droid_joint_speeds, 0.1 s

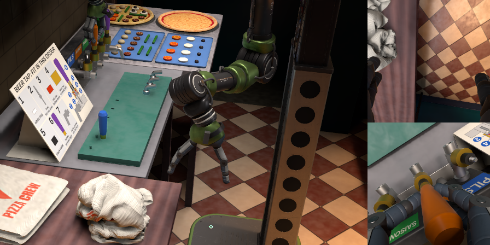R joints 2 44 44 -27 -98 -69, 696 -269 198, 7 17 -98, 41 89 18, 14, tips 0 -16 144, 12 15 146, -12 15 146. L joints 60 -12 115 -36 -110 -66, 184 516 167, 10 17 -98, -100 -1 -10, 126, tips 0 75 145, 12 -74 147, -12 -74 147. Torso joints 812. Base. Camera 107 1697 994, 9 -86 -50, -99 -14 6

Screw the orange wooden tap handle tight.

[0.06, 0.18, -0.33, 0.73, -0.48, 1.90, 1.00, 0.000, 0.000, 0.000, 0.000, 0.000, 0.000, 0.000, 0.000, 0.000, 0.00, 0.00, 0.00, 0.00, 0.00, 0.00, 0.00, 0.000, 0.000, 0.000, 0.000, 0.000, 0.000, 0.000, 0.000, 0.000, 0.000, 0.000, 0.000, 0.00]
